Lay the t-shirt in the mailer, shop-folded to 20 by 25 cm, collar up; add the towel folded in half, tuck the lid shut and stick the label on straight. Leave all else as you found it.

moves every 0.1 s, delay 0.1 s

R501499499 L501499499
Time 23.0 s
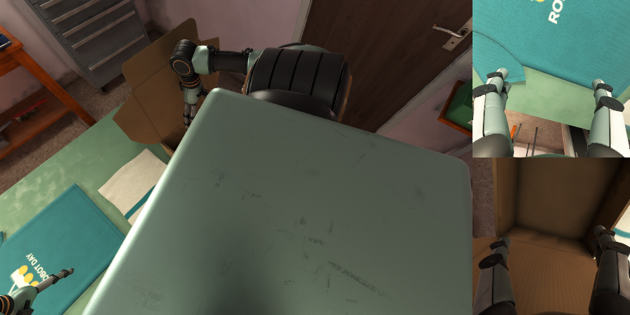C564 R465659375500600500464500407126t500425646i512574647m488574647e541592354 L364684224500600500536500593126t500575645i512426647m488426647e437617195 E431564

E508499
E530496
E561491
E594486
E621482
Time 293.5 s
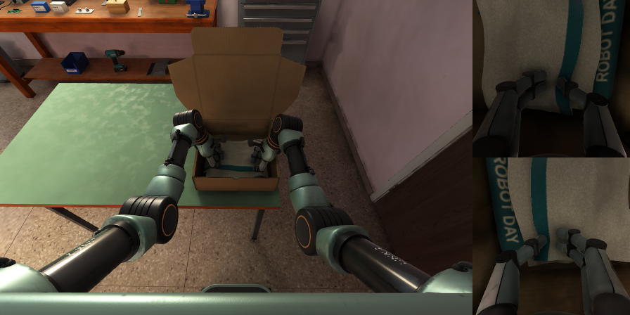C554 R519671365466594504503497600013t500484645i512515647m488514646e546613284 L483671370534594503499504400014t500517645i512485647m488486646e454609289 E500554

Rm500502501 Lm500499500
Rm500502501
hold
Rm500502500
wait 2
R500497499 L500497499m500498501
R500495499 L500495499
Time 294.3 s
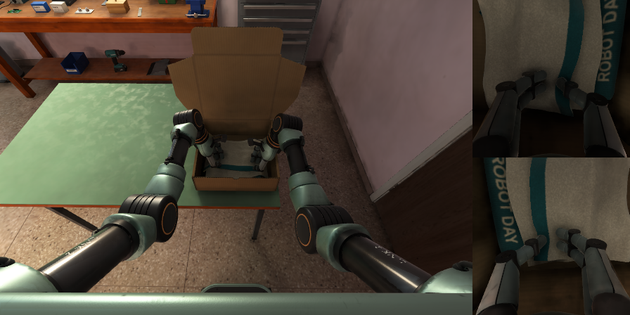C554 R519671366466594504503497600014t500484645i512515647m488515647e546612284 L483671370534594503499504400014t500517645i512485647m488485646e454608289 E500554

Lm500499500
R500498498m500499500 L500498498
R500499497
R500499497 L500498497m500501500
R500499497 L500498495
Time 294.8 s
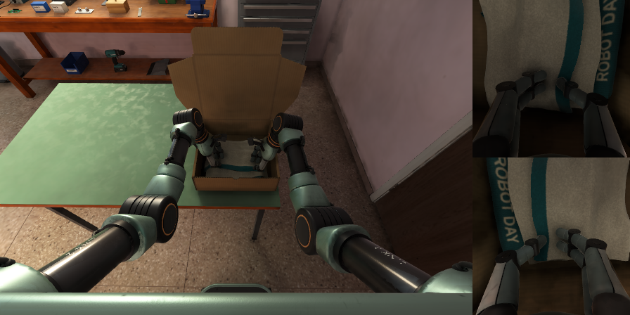C554 R519670366466594504503497600014t500484645i512515647m488515647e546613284 L483670370534594503499504400014t500516645i512485647m488484646e454609289 E500554

R500499496 L500499495
R500499495 L500499495
R500499495 L500499494
R500499494 L500499493
R500499494 L500499493
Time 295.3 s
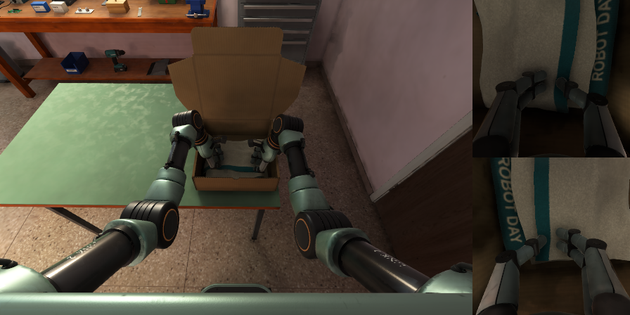C554 R519670364466594504503497600014t500484645i512515647m488515647e545614282 L483670368534594503499504400014t500516645i512485647m488485647e454610287 E500554

R500499494 L500499492
R500499493 L500499492
L500499495
L500499497
hold
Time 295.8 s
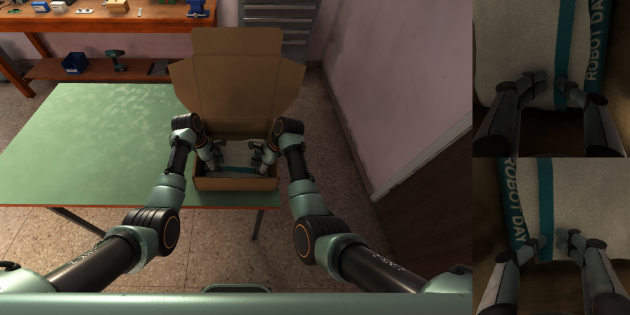C554 R519670362466594504503497600014t500484645i512515647m488515647e545615280 L482670365534594503499504400014t500516645i512485647m488485647e455613283 E500554

hold
R500492500 L500492500
R500485502 L500485501
R500485504 L500485503
R500489507 L500489505
R500495511502501500500 L500494509502499500500
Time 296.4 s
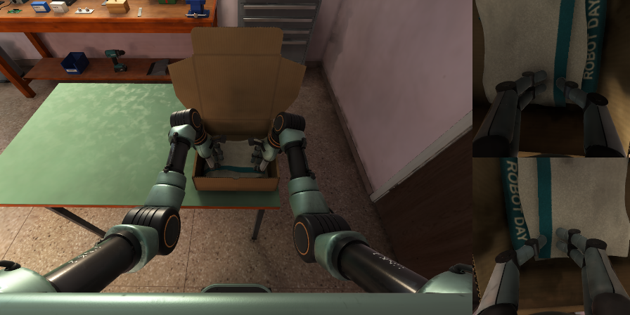C554 R519666363466594504503497600014t500484645i512515647m488515647e545614281 L482665366534594503500504400014t500516645i512485647m488485647e455612284 E500554

R500498516504501500500 L500497513504498500500
R500499521507502500500 L500499518507497500500
R500499526509504500500 L500499522510497500500
R500499527510504500500 L500499523511497500500
R500498526511503500500 L500499523510496500500
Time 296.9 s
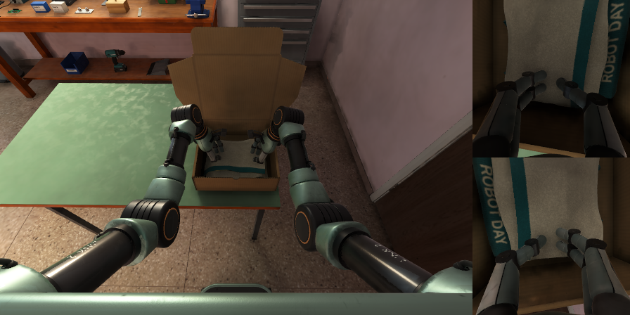C554 R519665372466593512505489599014t500484645i512515647m488515647e546611286 L483664373534593512503512401014t500516645i512485647m488485647e455610287 E500554

R500498523509503500500 L500499520508497500500
R500500518506502500500 L499499516506498500500
R500502512 L499502512
R500506506501501500500 L500506507
R500509505 L500509505
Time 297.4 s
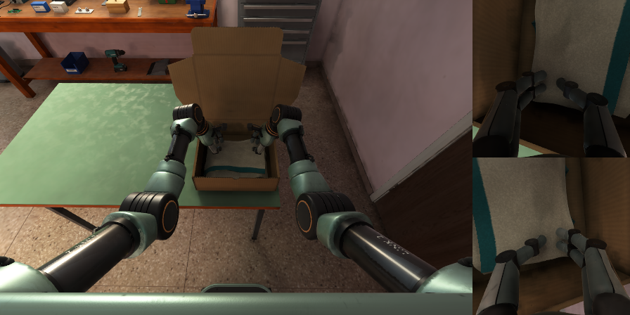C554 R519665385467591527510475596014t500484645i512515647m488515647e546607290 L483665386533591527508526404014t500516645i512485647m488485647e454607291 E500554

R500511503 L500512503
R500510502 L500511502
R500508501 L500508500
hold
hold
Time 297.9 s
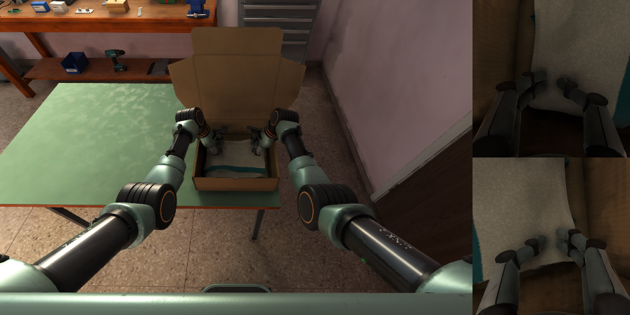C554 R519671388467591527511475596014t500484645i512515647m488515647e547604294 L483671388533591527508526404014t500516645i512485647m488485647e453604294 E500554

L500499499
R500500499 Lt500499501
R500500500 L500499501
R500499501 L500499501
R500499502 L500499502
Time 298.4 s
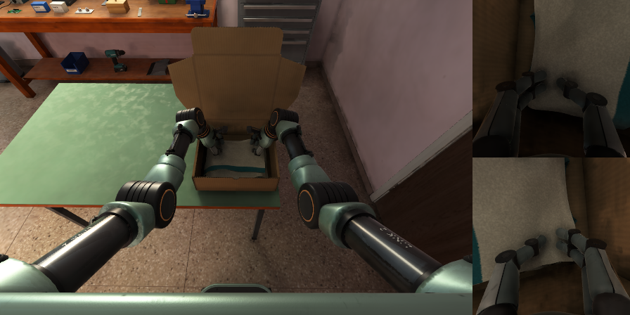C554 R519671388468591527511475596014t500484645i512515647m488515647e547603294 L483671389533591527508526404014t500516646i512485647m488485647e453603295 E500554

R500499502 L500499502
R500498503 L499499503
R501499504 L499499503t500500499
R501499504 L500499504
R500498505 L500498505
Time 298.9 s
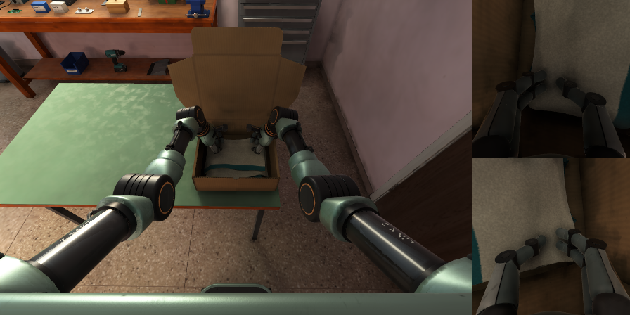C554 R519672391467591527511475596014t500484646i512515647m488515647e547600297 L482671391533591527508526404013t500516646i512485647m488485647e453600298 E500554

R500499505 L500498505
R500498506 L500499505
L500499502
hold
hold
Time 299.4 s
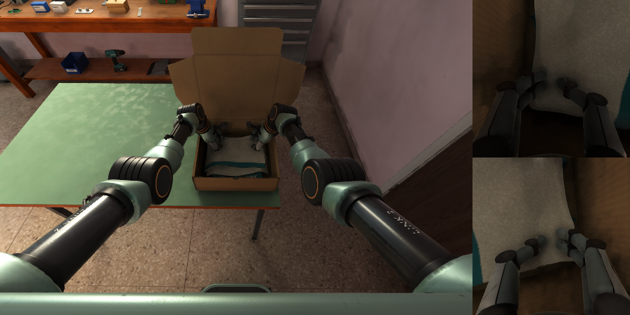C554 R519671394468591527511475596014t500484646i512515647m488515647e548593302 L483671394533591527508526404014t500516645i512485647m488485647e452592303 E500554

hold
L500498498
hold
R500499497
hold
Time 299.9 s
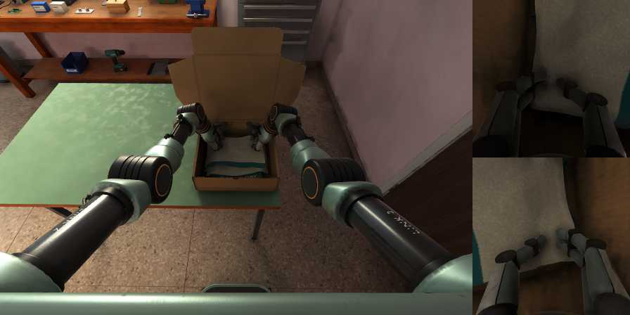C554 R519671394468591527511475596014t500484646i512515647m488515647e548593302 L483671394533591527508526404014t500516645i512485647m488485647e452592303 E500554

hold
hold
hold
R500490497 L500490497t500500501
R500482496 L500481496
R500482495 L500482495
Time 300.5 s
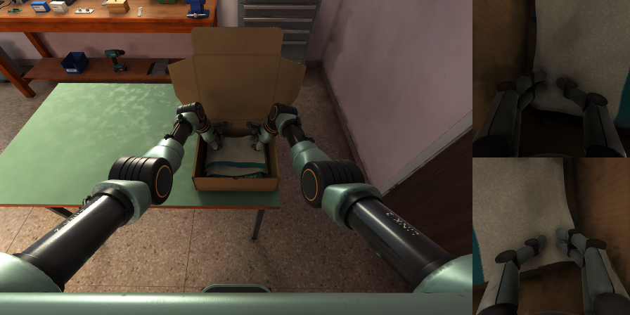C554 R519670393467591527511475596014t500484645i512515647m488515647e548595301 L483670394533591527508526404014t500516645i512485647m488485647e452594302 E500554

R500486494t500499500i500501500m500501500 L500486494t500501500i500499500m500499500
R500492491499499500500 L500492491
R499496488498499500500t500497500i500503500m500504500 L499496487498501500500t500503499i500497500m500496500
R498498482496499500500t500497500 L499498481495502500500i500497500
R497498477494498500500t500496500i500504500m500504500 L499498477494502500500t500503500i500497500m500496500
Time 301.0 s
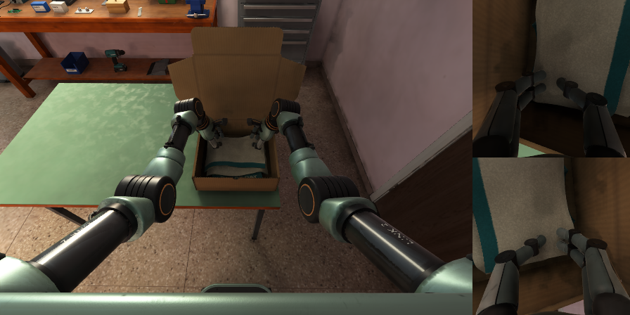C554 R519664390467591526510476597016t500483646i512516647m488516647e547602296 L482664390533591526507525403016t500517646i512484647m488484647e453601296 E500554

R497498473493497500500t500496500i500504500m500504500 L499498473493502500500t500504500i500496500m500496500
R497498472493497500500t500496500i500504500 L498498471493503500500t500504500i500496500m500496500
R497498472493497500500t500495500i500505500m500505500 L498499472493503500500t500505500i500495500m500495500
R497499474493498500500 L499499474493502500500
R498499477494498500500t500497500i500503500m500504500 L499499477495502500500t500503500i500496500m500497500
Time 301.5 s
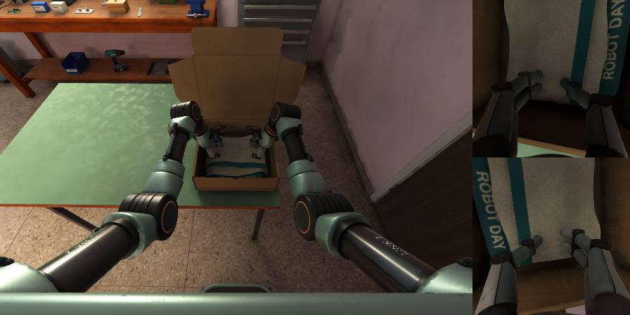C554 R517664376467593513506488599027t500477646i512522647m488521647e545608289 L482664377534593513503513401027t500523645i512479647m488478647e454608289 E500554

R499499481i500502500 L499499482496502500500t500502500m500498500
R499501485498499500500 L500501487
R500503489 L500503490
R500506492 L500506492
R500507494 L500506495
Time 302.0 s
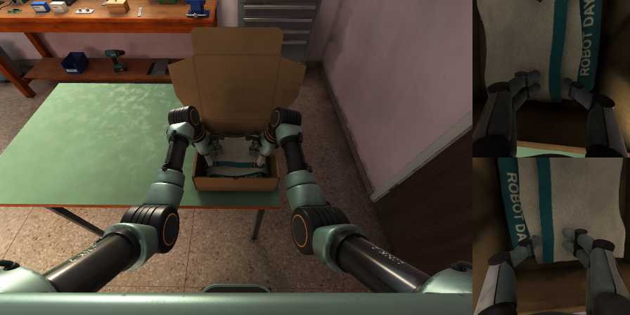C554 R516665367466594507504494600034t500474646i512525647m488525647e544612284 L481665368534594507501507400033t500526646i512475647m488475647e454612284 E500554

R500504496 L500504497
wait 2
L500499499
hold
R500499500
R500499501
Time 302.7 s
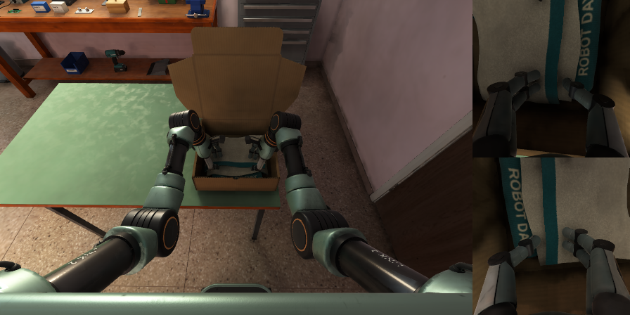C554 R516667366466594506504494600034t500474646i512525647m488525647e544613282 L481667367534594507501507400034t500526646i512475647m488475647e454613283 E500554

hold
hold
hold
R500503499 L500502499
R500506500 L500504500
R500507500 L500505500
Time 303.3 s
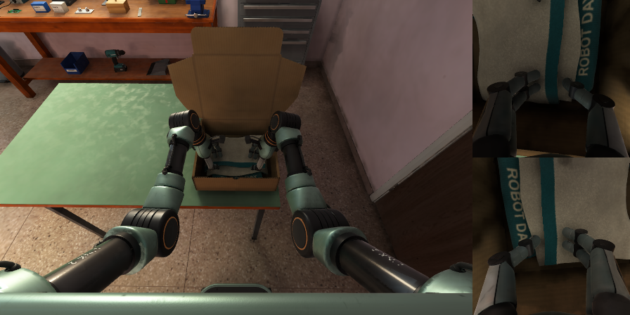C554 R516668366466594506504494600034t500474646i512525647m488525647e544613283 L481667367534594507501507400034t500526646i512475647m488475647e454613283 E500554

R500507500 L500504500
hold
Rt500501500i500499500 Lm500501500
R500499499t500506499i500495499m500496499 L500499500t500496499i500504499m500504499
R500500500t500513496i500490497m500491497 L500500501t500497500i500504500m500504500
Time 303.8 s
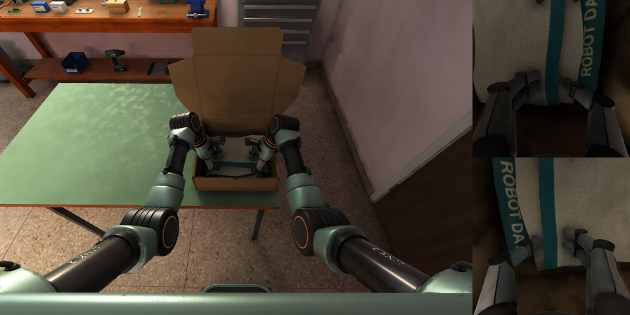C554 R516671367466594507504494600034t500474646i512525647m488525647e544613283 L481669367534594507501507400034t500526646i512475647m488475647e454613283 E500554

R500500502t500522492i500483495m500483495 L500499502t500493498i500505499m500505499
R501499502t500527487i500478492m500478492 L500499502t500486495i500511497m500511497
R501499501t500520490m500482494 L500499501t500499500i500501500m500501500
R500499501t500510496i500489497m500488497 L500499501t500490497i500509498m500509498
R500499501t500483510i500511506m500510506 L500499501t500482492i500515494m500515494
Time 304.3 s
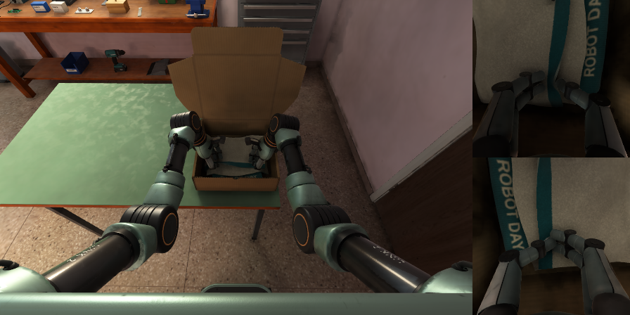C554 R517671368466594506504494600000t500500636i512505641m488506641e545612284 L481669368534594506501507400014t500515642i512484645m488484645e454612285 E500554

R500499501t500484509i500511505 L500499501t500474487i500521491m500521491
R500499501t500487507i500508504m500508504 L500500501t500479489i500518492m500518492
R500499502m500504502 L500499501t500486493i500512496m500515494
Rt500506498i500495499m500495499 L500499501t500488494m500516494
R500499501t500516493i500487495m500489496 L500499501t500490496i500508498m500513495
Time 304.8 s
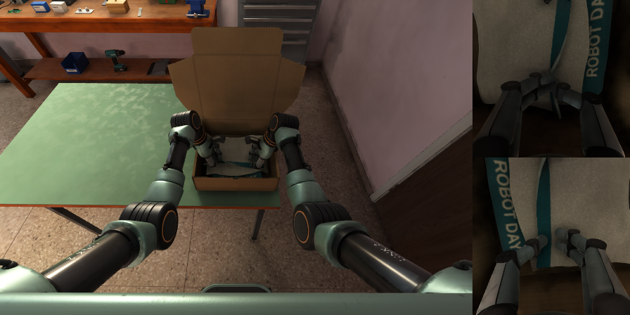C554 R517671369466594506504494600011t500485645i512514646m488513646e545611286 L481670369534594507501507400000t500500637i512498640m488494642e454611286 E500554

Rt500522489i500482493m500483493 Lt500494498i500507498m500505499
Rt500516492i500487494m500487494 Lt500497500i500505500m500501501
Rt500508497i500492497m500492497 Lt500499501i500503500m500500501
Rt500506498i500494498m500494498 L500499499t500500501i500503500m500500501
Rt500492505i500505503m500505503 Lt500497500i500505499m500503500
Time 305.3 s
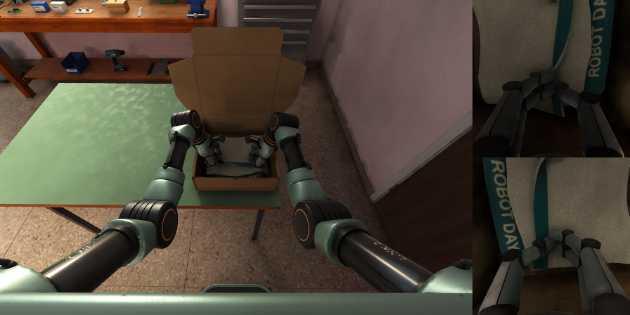C554 R517671370466594507504494600000t500498640i512504643m488504643e545610286 L481670370534594507501507400000t500499639i512497643m488500642e454611287 E500554

R500499499t500501500i500497500m500497500 Lt500488493i500513494m500510495
Rt500496505i500501503m500501503 Lt500484490i500517492m500514493
Rt500498503i500499502m500499502 Lt500483489i500517491m500515492
Rt500499503i500499502m500499502
Rt500503501i500496500m500496500 Lt500483489i500516491
Rt500504500i500495500m500495500 L500498499
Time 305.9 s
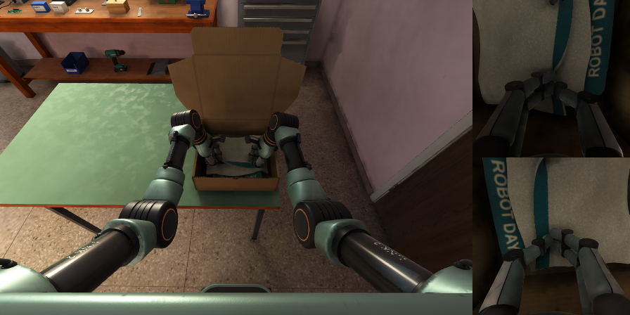C554 R517671370466594507504494600000t500494645i512505647m488505646e545610286 L481670370534594507501507400000t500498640i512499643m488502642e454610287 E500554

R500496498t500506498i500494498m500495498 L500496498
R500494497t500518490i500485493m500485493 L500494498m500514492
R500493497t500528481i500477486m500477486 L500493497
R500492498t500529479i500475485m500476485 L500492497
R500492498t500527481m500477486 L500493497
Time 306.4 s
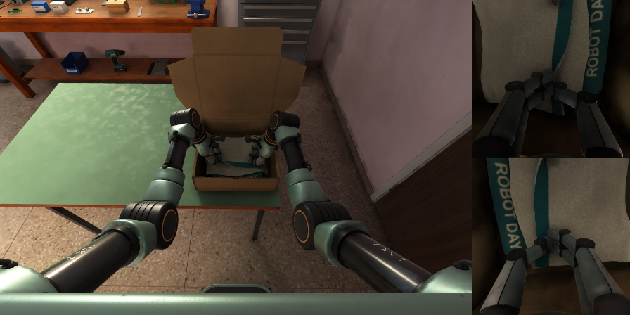C554 R517669369466594507504494600000t500498644i512502646m488502646e545611286 L481668370534594507501507400000t500498640i512499643m488502642e454611286 E500554

R500493497i500479487 L500494497
Rt500522484i500481489m500482489 L500495498
hold
R500498499t500492503i500507502m500506502
hold
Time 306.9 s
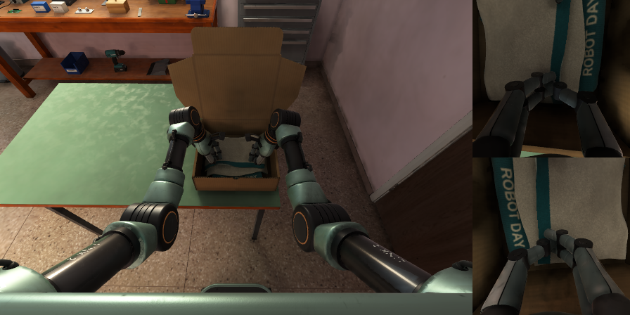C554 R517667369466594507504494600000t500502642i512497644m488498644e544611285 L481665369534594507501507400000t500498640i512499643m488502642e454611286 E500554

Ri500507502m500507503
Rt500499500i500501500m500501500 L500499499
Rt500498500i500501500m500501500 Lt500489492i500512494m500509495
Rt500495501i500503501m500503501 Lt500494496i500507497m500504498
Lt500500499i500502500m500499501
Lt500506502i500497502m500495503
L500499498501499500500t500507502i500496502m500494503
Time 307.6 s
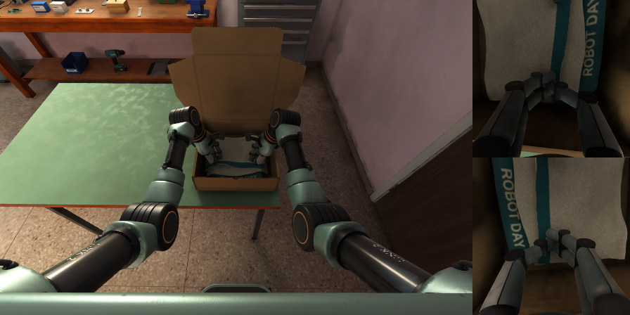C554 R517667369466594507504494600000t500500642i512501645m488501645e544611285 L481665369534594507501507400000t500499640i512498644m488501643e454611286 E500554

Ri500504502m500504502 L501499498503499500500t500509503i500494502m500491503
Rt500495501 L503499497504499500500t500515504i500488503m500485504
Ri500505502m500505502 L503499497504498500500t500517504i500486503m500483504
Rt500494501 L503500496504498500500t500515504m500485503
L503499497505499500500t500510501i500492500m500490500
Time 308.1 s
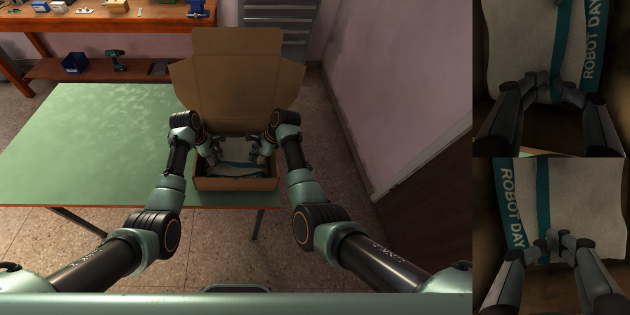C554 R517667369466594507504494600000t500499641i512501645m488501645e544611285 L482666369534593513503512401010t500514644i512486647m488487648e455614282 E500554

Ri500506502m500506502 L502499497504499500500t500507501i500494500m500493500
L501499497503499500500t500505500i500495499m500494499
Rt500494502 L501500498
Ri500507503m500507503 L501502499t500501500m500499499
L500504499
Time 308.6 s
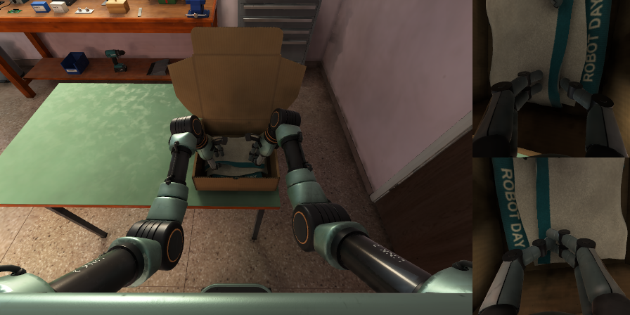C554 R517667369466594507504494600000t500498641i512500645m488500644e544611285 L483666368533592518505518402027t500523645i512479647m488478647e457616278 E500554

Rt500494502 L500505499
Rt500493502 L500506499
L500506499t500499501i500501500m500501500
L500504499
Rt500501499i500499499m500499499
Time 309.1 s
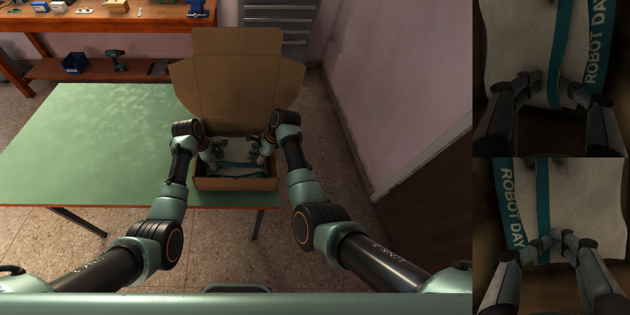C554 R517667369466594507504494600000t500493642i512506647m488505647e544611285 L483669368534592518505517402027t500523645i512478647m488478647e457616278 E500554

Rt500515493i500488494m500488494 L499500499t500498500i500502500m500501500
Rt500496502i500501500m500501500 L499500499t500490497i500508498m500508498
Rt500499499i500494497m500494497 L500500500t500481492i500515495m500515495
Ri500495498 L500500501t500474488i500521492m500521492
Rt500498500i500496499m500496499 Lt500478488i500519492m500519492
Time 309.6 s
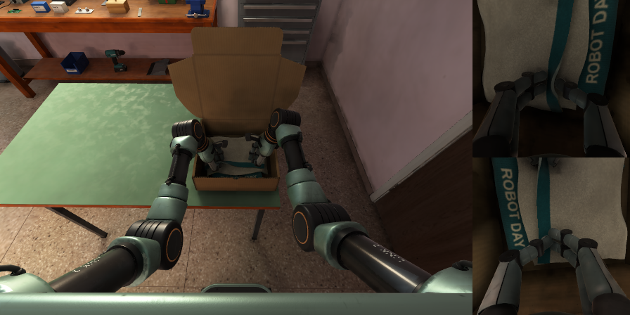C554 R517667369466594507504494600000t500493641i512503645m488503645e544611285 L483670368534592518505517402005t500510641i512488644m488488644e456616278 E500554

Rt500498501i500499500m500499500 L500499501t500487494i500512495m500512495
Rt500494503i500503502m500503502 L500500501t500489495i500511496m500510497
Ri500502501
Rt500498501i500501500m500501500 L500500500t500484492i500515494m500514494
Rt500513495i500490495m500490495 L500500501t500483491i500517493m500515493
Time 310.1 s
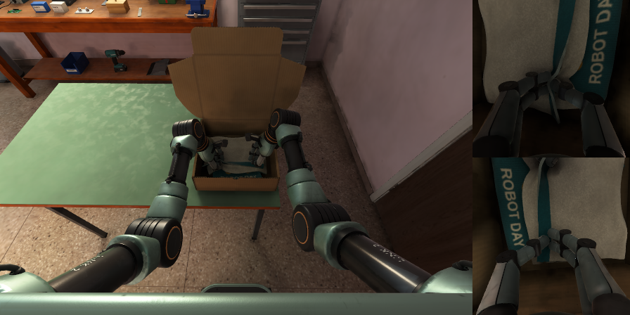C554 R517667369466594507504494600000t500488643i512503646m488503646e544611285 L483670369534592518505518402000t500506640i512492644m488493643e456616279 E500554

Rt500524487i500481489m500481489 Li500516493
Rt500524485i500481488m500481488 Lt500484492m500514494
Rt500516490i500486492m500486492 Lt500483491m500515494
Rt500509495i500492496m500492496 Lt500482490i500517492m500516493
Rt500502499i500497499m500497499 Lt500481489i500518491m500517492
Rt500496501i500502501m500502501 Lt500480488i500519490m500518491
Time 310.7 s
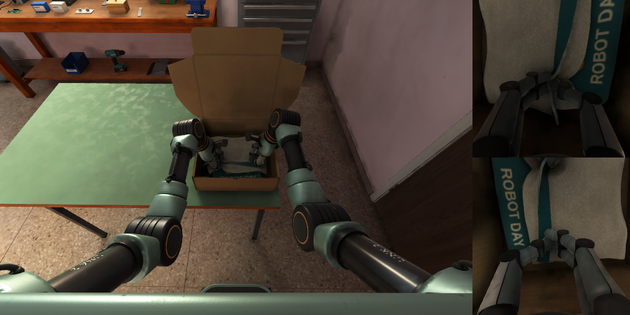C554 R517667369466594507504494600000t500495640i512498644m488499644e544611285 L483671369533592518505518402000t500505641i512492645m488493644e456615279 E500554

Rt500493504i500508503m500508503 Li500520490
Rt500493503m500507503
Rt500494503
Rt500499501i500502501 L500497499
Rt500500501 L500494498
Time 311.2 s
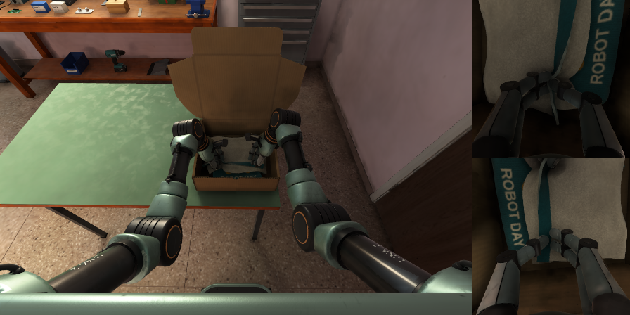C554 R517667369466594507504494600001t500487644i512505647m488505647e544611285 L483671369533592518505518402000t500505641i512492645m488494644e456615279 E500554

Rt500501501m500499500 L500492497
Rt500502501i500499500 L500492497
Rt500503501 L500492498
Rt500504500 L500492498
Rt500504500i500499500 L500494498
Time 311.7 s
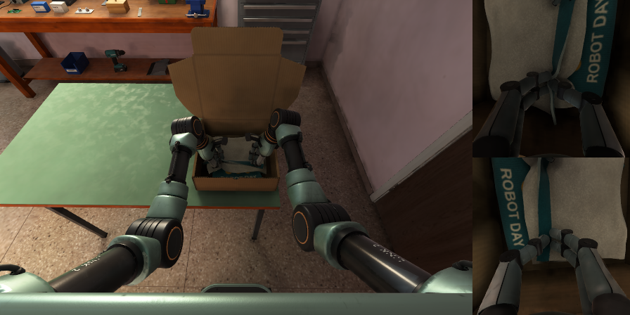C554 R517667369466594507504494600000t500489646i512505647m488505647e544611285 L483667369533592518505518402000t500505641i512492645m488494644e457616279 E500554

Rt500503499i500497499m500498499
Rt500513493i500488494m500488494
Rt500523486i500480489m500480489
Rt500525484i500479488m500479488
Rt500518489i500486492m500486492 L500497499499501500500
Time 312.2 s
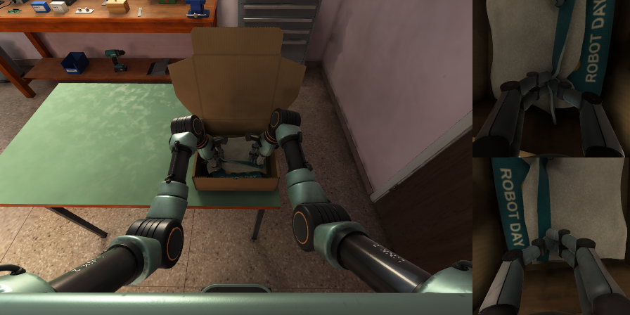C554 R517667369466594507504494600000t500496643i512500645m488500645e544611285 L483666368533592518505518402000t500505641i512492645m488494644e457616278 E500554

Rt500510494i500492496m500492496 L499495498496501500500
Rt500504498i500497499m500497499 L499493497495502500500
Rt500497501i500502501m500502501 L499494497495502500500
Rt500497501i500503501m500503501 L499494497495502500500
L499494497494502500500
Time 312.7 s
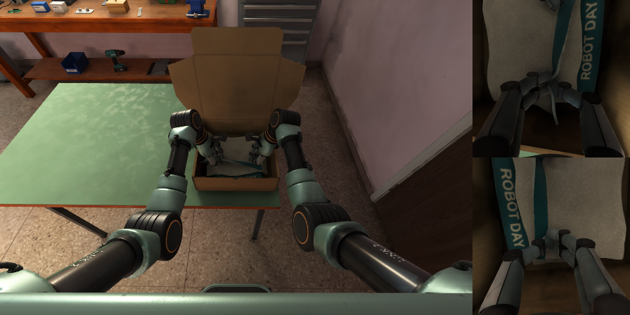C554 R517667369466594507504494600000t500494644i512501646m488502645e544611285 L483664368534594510502510401000t500504641i512492645m488494644e456614282 E500554

L499494497494502500500
Rt500499500 L499494497495502500500
L500495498497501500500
hold
Rm500499500
